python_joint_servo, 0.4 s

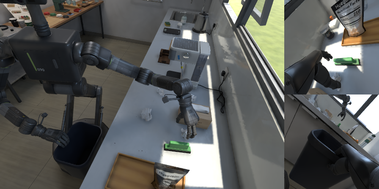R joints 18 31 -65 102 -108 28 128, 266 59 682, 5 42 -91, 11 90 42, 0, tips 15 38 124, 21 54 125, 3 53 125, -13 54 120, -27 61 108. L joints -17 58 56 85 56 -80 -8, 293 721 922, -4 2 -100, -89 -45 3, 85, tips 15 3 124, 23 -97 125, 6 -97 125, -10 -40 66, -21 -39 60. Torso joints 280. Base. Camera 764 475 1583, -73 3 -68, -2 100 7
right.servo_j([0.315, 0.535, -1.128, 1.772, -1.884, 0.486, 2.230])
right.gripper.move(0.000)
right.move_thumb(0.015, 0.038, 0.124)
right.move_index(0.021, 0.054, 0.125)
right.move_middle(0.003, 0.053, 0.125)
right.move_ring(-0.013, 0.054, 0.120)
right.move_little(-0.027, 0.061, 0.108)
left.servo_j([-0.294, 1.012, 0.977, 1.478, 0.984, -1.391, -0.147])
left.gripper.move(0.085)
left.move_thumb(0.015, 0.003, 0.124)
left.move_index(0.023, -0.097, 0.125)
left.move_middle(0.006, -0.097, 0.125)
left.move_ring(-0.010, -0.040, 0.066)
left.move_little(-0.021, -0.039, 0.060)
torso.move(0.280)
base.move(0.000, 0.000, 0.000)

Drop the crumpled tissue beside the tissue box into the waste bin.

right.servo_j([0.314, 0.539, -1.129, 1.776, -1.861, 0.476, 2.209])
right.move_thumb(0.018, 0.070, 0.108)
right.move_index(0.020, 0.040, 0.119)
right.move_middle(0.004, 0.045, 0.121)
right.move_ring(-0.013, 0.051, 0.119)
left.servo_j([-0.364, 0.959, 0.967, 1.619, 0.720, -1.371, 0.149])
left.gripper.move(0.084)
left.move_index(0.023, -0.097, 0.126)
left.move_middle(0.006, -0.096, 0.125)
left.move_little(-0.021, -0.040, 0.059)
